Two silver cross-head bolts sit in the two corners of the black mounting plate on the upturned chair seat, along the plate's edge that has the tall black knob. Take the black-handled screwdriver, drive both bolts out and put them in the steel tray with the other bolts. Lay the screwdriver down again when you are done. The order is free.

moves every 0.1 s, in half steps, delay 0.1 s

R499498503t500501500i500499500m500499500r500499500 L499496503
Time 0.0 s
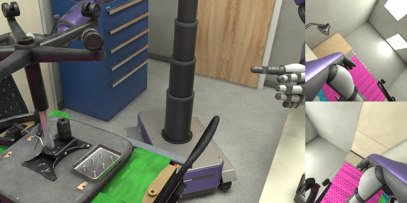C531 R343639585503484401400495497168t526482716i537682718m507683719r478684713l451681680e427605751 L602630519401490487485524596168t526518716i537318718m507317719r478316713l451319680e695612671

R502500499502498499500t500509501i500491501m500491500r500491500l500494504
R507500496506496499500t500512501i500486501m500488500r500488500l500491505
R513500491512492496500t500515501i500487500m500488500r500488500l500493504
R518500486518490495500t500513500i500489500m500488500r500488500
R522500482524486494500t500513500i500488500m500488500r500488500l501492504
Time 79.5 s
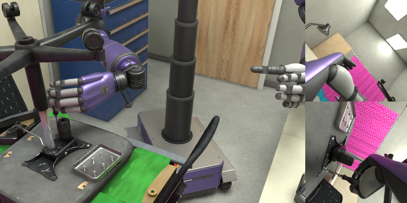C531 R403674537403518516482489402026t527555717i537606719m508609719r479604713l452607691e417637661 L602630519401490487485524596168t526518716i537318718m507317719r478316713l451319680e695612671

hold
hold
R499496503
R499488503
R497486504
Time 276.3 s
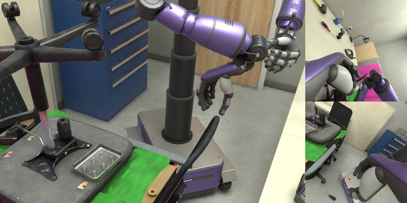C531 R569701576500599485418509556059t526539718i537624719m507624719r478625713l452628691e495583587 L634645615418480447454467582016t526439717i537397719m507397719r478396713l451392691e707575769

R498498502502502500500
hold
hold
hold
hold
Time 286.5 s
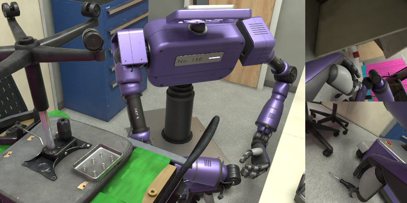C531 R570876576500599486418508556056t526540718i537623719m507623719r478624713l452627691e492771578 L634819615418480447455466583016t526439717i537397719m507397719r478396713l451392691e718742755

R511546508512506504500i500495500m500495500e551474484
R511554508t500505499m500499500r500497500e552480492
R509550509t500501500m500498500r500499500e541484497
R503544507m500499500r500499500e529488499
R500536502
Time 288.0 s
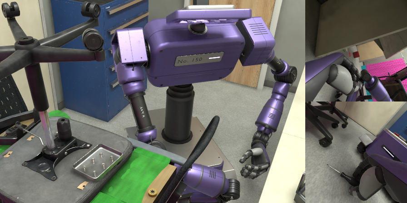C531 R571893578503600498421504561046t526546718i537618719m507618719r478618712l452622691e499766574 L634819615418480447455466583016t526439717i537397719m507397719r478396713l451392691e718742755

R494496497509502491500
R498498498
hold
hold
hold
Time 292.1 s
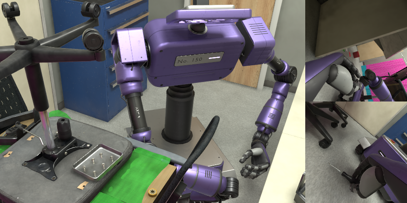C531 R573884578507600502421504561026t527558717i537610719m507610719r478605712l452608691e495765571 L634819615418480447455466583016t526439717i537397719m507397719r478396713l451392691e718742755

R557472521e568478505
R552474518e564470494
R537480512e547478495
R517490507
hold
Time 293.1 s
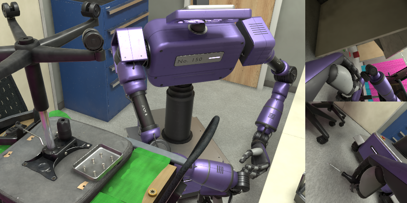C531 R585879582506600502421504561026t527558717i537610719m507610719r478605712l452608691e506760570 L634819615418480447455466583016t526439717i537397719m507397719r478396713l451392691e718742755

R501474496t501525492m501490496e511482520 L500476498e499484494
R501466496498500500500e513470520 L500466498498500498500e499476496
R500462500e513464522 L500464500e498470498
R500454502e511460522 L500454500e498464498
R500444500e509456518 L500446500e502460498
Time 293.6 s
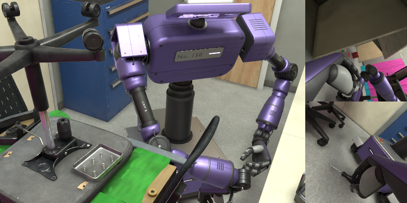C531 R586871580507600502421504561026t526557717i537609719m507610719r478605712l452608691e506752573 L634811614418480447454467583016t526439717i537397719m507397719r478396713l451392691e718734756

R498448500498500500500e509456518 L500448500500500500500e502460498
R500452500e511454518 L500452502e501462496
R500452502e515452519 L500454502e499464496
R500454502e517452519 L500456502e499466496
R500454500e516452517 L498454502e499466494
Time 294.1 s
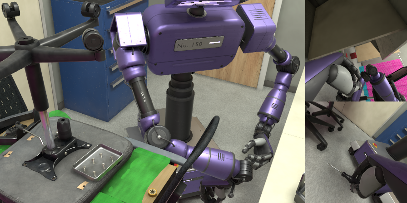C531 R586857580507600501421505561026t526557717i537609719m507610719r478605712l452608691e506740577 L635798614418480447454467583016t526439717i537397719m507397719r478396713l451392691e718722757

R498456502e516454517 L498456502e499466494
R498454502e514454516 L500454500e499466496
R498456500e516454517 L500456500e499466496
R500458502e518454517 L500460502e497468493
R498456502e518454517 L500458502e499466494
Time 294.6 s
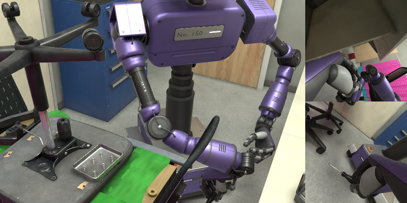C531 R586846580507600501421505561026t526557717i537609719m507610719r478605712l452608691e506728580 L634786614418480447454467583016t526439717i537397719m507397719r478396713l451392691e718711758

R500454502e518452517 L500458502e497466493
R500454502e518450517 L500454500e499464494
R499454504e518452517 L500454502e499464494
R500456502e518452515 L500456502e499466494
R500454502e518452515 L498458502e499466494
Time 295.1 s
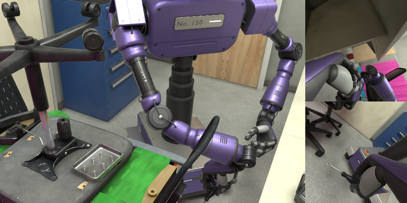C531 R586834580507600501421505561026t526557717i537609719m507610719r478605712l452608691e507716583 L635774614418480447454467583016t526439717i537397719m507397719r478396713l451392691e717699758

R498458502e519452517 L498460502e497468493
R498456502e522450516 L500458502e497466493
R498454502e520450515 L499454504e499462494
R500454502e520450515 L499456504e499462494
R497454504e522450516 L498456502e499464494
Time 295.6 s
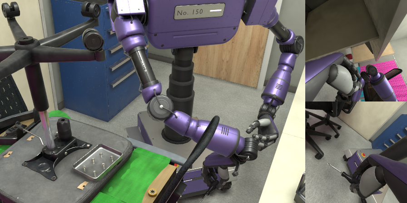C531 R586823580507600501421505561026t526557717i537609719m507610719r478605712l452608691e508704586 L634763615418480447454467583016t526439717i537397719m507397719r478396713l451392691e717688759

R497456504e522450516 L500456502e497464493
R498454502e522450516 L500454502e499464492
R498452502e522450516 L498454502e499462492
R499452504500500502500e521450518 L498454502e499462492
R499458504e523452518 L500456502e499464492
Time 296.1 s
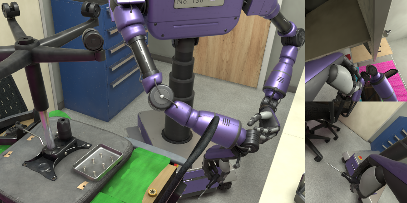C531 R586811581507600501421504561026t526557717i537609719m507610719r478605712l452608691e508692589 L634751615418480447454467583016t526439717i537397719m507397719r478396713l451392691e716676760

R499464504500500500500e525454518 L500464502e497468491
R499472504e527454521 L500472502e494474489
R497480504e526468516 L497482504e496484489
R497488504e520484511 L497492504502500500500
Re517496507
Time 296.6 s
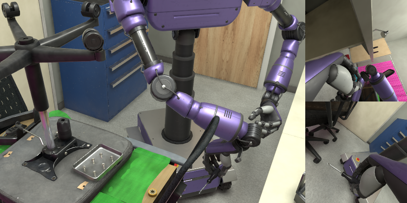C531 R586804581506600502421504561026t526557717i537609719m507610719r478605712l452608691e510684593 L634744615418481447454467583016t526439717i537397719m507397719r478396713l451392691e716669760

L500494500
hold
hold
hold
L500496502
R500490502 L500492500
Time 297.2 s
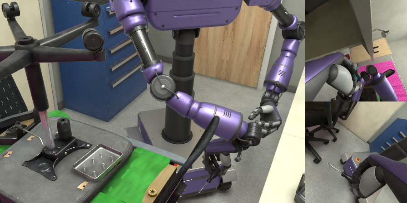C531 R586804581506600501421504561026t526557717i537609719m507610719r478605712l452608691e509685593 L634744615418481447454466582016t526439717i537397719m507397719r478396713l451392691e716669760

R498482500e523478508 L500484500e498496489
R498474500e525468510 L500476502e498486489
R500468500e527460510 L500470502498500500500e498478489
R499466504e525458510 L498468502e500476490
R500458502e523452510 L500460500e500468490
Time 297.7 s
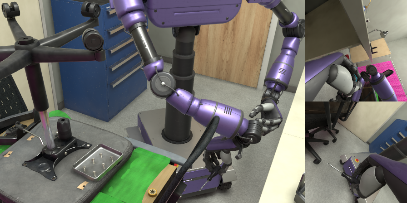C531 R586799581506600502421504561026t526557717i537609719m507610719r478605712l452608691e510679594 L634739615418480447454467583016t526439717i537397719m507397719r478396713l451392691e716663760

R500450502e523448510 L498452502e501462492
R498446502e519446507 L500448502e503458494
R498444502t502525493i499482494e519446505 L500446502e503458494
R498448502e523446508 L500450502e501460492
R500452502e525444508 L500452502e500464490
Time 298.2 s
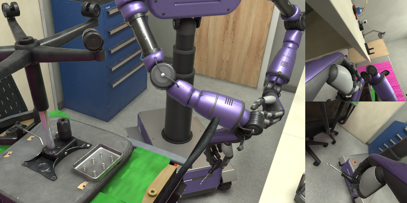C531 R586785581507600501421504561026t526557717i537609719m507610719r478605712l452608691e509667596 L634726615418481447454467583016t526439717i537397719m507397719r478396713l451392691e716651761

R500456502e527446508 L500456502e500466490
R500456502e525446506 L500456500e500466488
R498458502e527446506 L498460502e498468488
R498456502e525446506 L500458502e498468488
R500454502e525446506 L500456502e500466490
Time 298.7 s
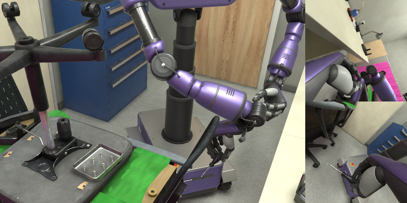C531 R586774581506600501421504561026t526557717i537609719m507610719r478605712l452608691e510656597 L634715615418481447454467583016t526439717i537397719m507397719r478396713l451392691e716640761

R499456504e525446506 L500456502e500466490
R499458504e527444506 L498458502e498466488
R498456502e528444504 L498456502e498466488
R498454502e528444504 L500456502e500466488
R497452504e526444504 L500456502e500464488
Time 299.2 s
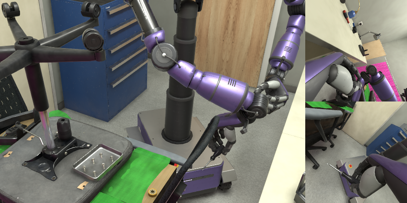C531 R586763581506600501421504561026t526557717i537609719m507610719r478605712l452608691e510644598 L634703615418480447454467583016t526439717i537397719m507397719r478396713l451392691e716628761

R499454504e528442504 L500458502e500464488
R500454502e528442504 L498454502e500464490
R498456502e528444504 L497456504e500464490
R498456502e528444504 L500458502e500466488
R498454502e526444502 L500456502e500464488
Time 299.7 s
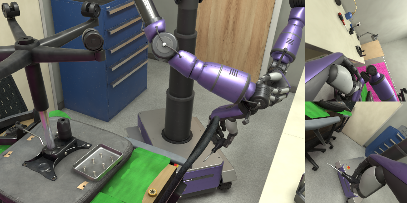C531 R586751581507600502421504561026t526557717i537609719m507610719r478605712l452608691e510633599 L634691615418481447454467583016t526439717i537397719m507397719r478396713l451392691e716617761

R498454502e528442502 L500456502e500466488
R498452502e528442502 L497454504e500464488
R497456504e530442505 L497458504e498466488
R497456504e530442503 L500456502e498464488
R497454504e530440503 L500456502e500464486
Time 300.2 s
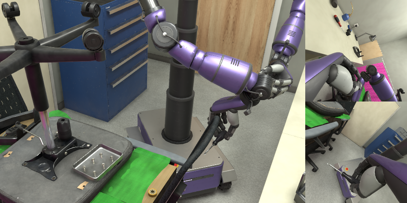C531 R586740581506600502421504561026t526557717i537609719m507610719r478605712l452608691e510622600 L634680615418481447454467583016t526439717i537397719m507397719r478396713l451392691e716605762

R500452502e530440503 L500454502e500464486
R498454502e530440503 L498456502e500464486
R497454504e530440503 L497454504e500464488
R497452504e528440501 L499454504e500462488
R498452502e530440501 L500454502e500462486
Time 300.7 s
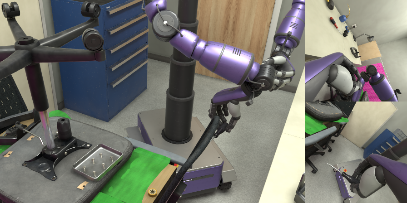C531 R586728581507600501421504561026t526557717i537609719m507610719r478605712l452608691e510610601 L634668615418480447454467583016t526439717i537397719m507397719r478396713l451392691e716593762

R498452502e530440501 L500454502e500464486
R497452504e530440501 L498454502e500464486
R497450504e530440501 L497454504e500464486
R498454502e532440501 L499454504e500464486
R498456502e534440501 L500458502e500466486
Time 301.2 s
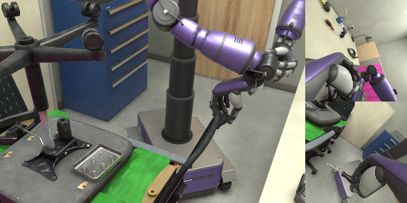C531 R586716581506600501421504561026t526557717i537609719m507610719r478605712l452608691e510598601 L634656615418480447454467583016t526439717i537397719m507397719r478396713l451392691e716581762

R497460504e536438504 L500462502e499468484
R499464504e538438504 L498468502e495472481
R500472502e538448502 L498474502e497480483
R500478502e534462501 L498480502e498490486
R498486502e530474501 L500488502
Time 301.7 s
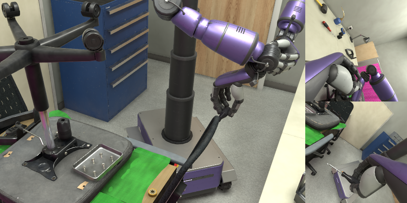C531 R586708581506600502421504561026t526557717i537609719m507610719r478605712l452608691e512589603 L634648615418481447454467583016t526439717i537397719m507397719r478396713l451392691e715573761

Re531480499
hold
hold
hold
hold
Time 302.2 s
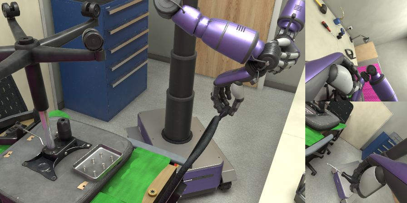C531 R586707581506600501421504561026t526557717i537609719m507610719r478605712l452608691e511589603 L634647615418480447454467583016t526439717i537397719m507397719r478396713l451392691e715572761

R496492501500506500500
R494488497500512500500e519478483
R493486493500518500500e513474472
R492482489500522500500e506472464
R490478486502530498500e495472457
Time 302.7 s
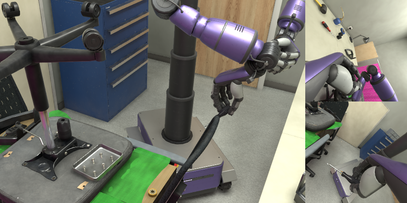C531 R585704580506600500430504571026t526557717i537609719m507610719r478605712l452608691e508588599 L634647615418480447454467583016t526439717i537397719m507397719r478396713l451392691e715572761

R488474484502536498500e488470451
R487474480502538498500e484470449
R487474482504538499500e482468450
R489474482504538499500e479474456
R489474482502538498500e477484470
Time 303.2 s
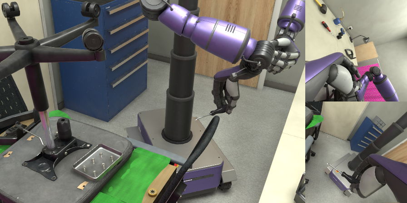C531 R582698575505600497458505591026t526557717i537609719m507610719r478605712l452608691e495584587 L634647615418480447454467583016t526439717i537397719m507397719r478396713l451392691e715572761

R489474482502538498500
R489474482505538497500
R488476484503536496500
R486478486502536498500
R488476484500538500500
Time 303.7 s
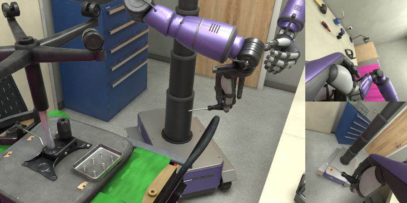C531 R579692570505600496493504600026t526557717i537609719m507610719r478605712l452608691e480587584 L634647615418480447454467583016t526439717i537397719m507397719r478396713l451392691e715572761

R489476482500538500500
R488476484500536498500
R488476486500536498500
R488476484500536498500
R488478484500536500500
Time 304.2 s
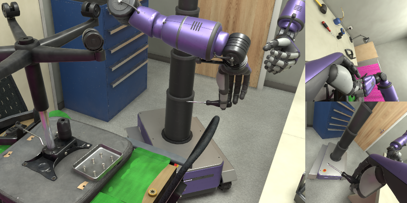C531 R577686565503600495529504596026t526557717i537609719m507610719r478605712l452608691e466591586 L634647615418480447454467583016t526439717i537397719m507397719r478396713l451392691e715572761

R490476484500536500500
R490476484500536498500e477512515
R488476484500536498500
R486478486500538500500
R490478484498538500500
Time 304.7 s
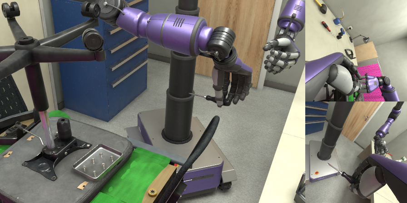C531 R574680560501600494561504579026t526557717i537609719m507610719r478605712l452608691e454595591 L634647615418480447454467583016t526439717i537397719m507397719r478396713l451392691e715572761

R490478484498536500500
R490476484498536500500
R488476486500536500500
R490476486500536498500
R488476484498534500500
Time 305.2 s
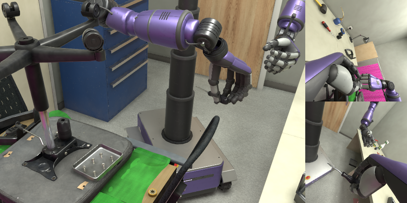C531 R571674555499600494585504552026t526557717i537609719m507610719r478605712l452608691e443598597 L634647615418480447454467583016t526439717i537397719m507397719r478396713l451392691e715572761

R488476484498536500500
R490476484498536500500
R488476484496536499500
R488476486494536499500
R488474488492534501500
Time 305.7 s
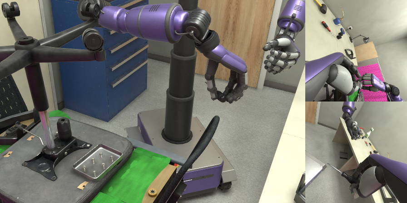C531 R568668549497600493598504519026t526557717i537609719m507610719r478605712l452608691e435601604 L634647615418480447454467583016t526439717i537397719m507397719r478396713l451392691e715572761

R488474488492534501500t503524492m500489496
R486474486489534502500e508516526
R484476485487534504500
R484476489483532503500
R483474491481530505500 L497496495500502498500
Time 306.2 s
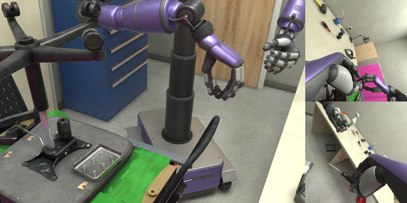C531 R564661544493599485599505484026t527557717i537609719m507609719r478605712l452608691e431606615 L634647615418480447454467583016t526439717i537397719m507397719r478396713l451392691e715572761

R481476493476528508500 L486486463491508491500
R481478491474524510500 L474474425481514481500
R481482495469518513500 L467468402474516473500
R480484497467514515500 L466470399476516472500
R481486503465508517500 L463474405477516470500
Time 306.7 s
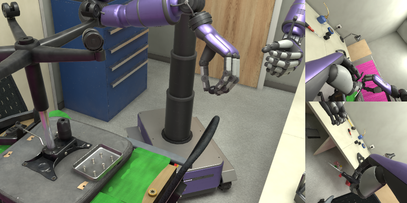C531 R558655540481592465592504460026t527557717i537609719m507609719r478605712l452608691e432611627 L627642597410485459461488591016t526439717i537397719m507397719r478396713l451392691e714580745

R481488507465502519500 L463476405479514468500
R479492505464500521500 L463478403479512468500
R479494503464498521500 L461478401479512468500
R479494503465498519500 L461482401479510466500
R479496505467500519500 L459482400479510466500
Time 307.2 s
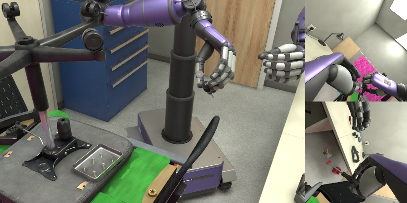C531 R551651538468571438590503456026t527557717i537609719m507609719r478605712l452608691e430613636 L616638571404502474475518595016t526439717i537397719m507397719r478396713l451392691e713585719

R479496505467500519500 L457484400479510466500
R479496503467500519500 L456484398479508466500
R478498500465500519500 L454486397481506465500
R474496500465502519500 L452484397481506465500
R465500500467502519500t501525492 L452484399479506464500
